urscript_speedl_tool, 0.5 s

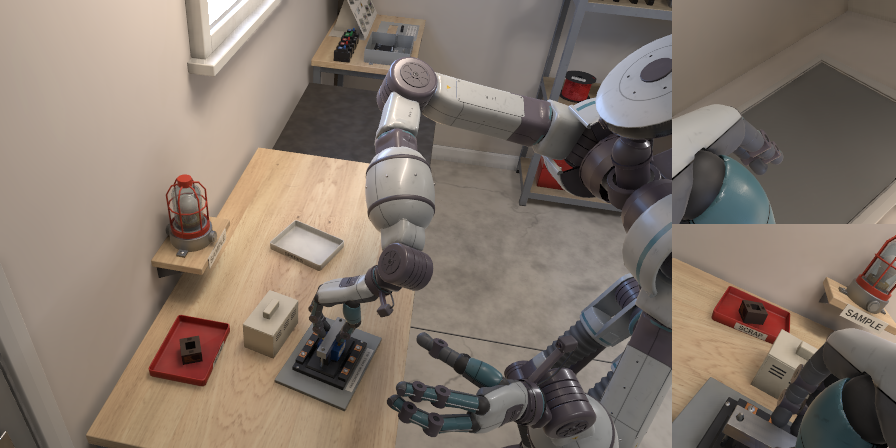R 39 973 873, -9 99 -5, -92 -6 40, 21, tips 21 36 153, 30 77 155, 5 77 155. L 149 662 534, -90 -17 40, 34 27 90, 119, tips 21 14 152, 30 -130 154, 6 -130 154. Camera 1952, 3 61 79, 100 -5 0

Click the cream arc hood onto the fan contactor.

speedl(in_tool([-0.071, 0.105, -0.065, 0.04, 0.37, 0.03]), a=5) # right
rq_move(159) # right
set_thumb([0.000, -0.027, 0.000]) # right
set_index([0.000, 0.027, 0.000]) # right
set_middle([0.000, 0.027, 0.000]) # right
speedl(in_tool([0.000, 0.000, 0.000, 0.00, 0.00, 0.00]), a=5) # left
rq_move(0) # left
set_thumb([0.000, 0.000, 0.000]) # left
set_index([0.000, 0.000, 0.000]) # left
set_middle([0.000, 0.000, 0.000]) # left
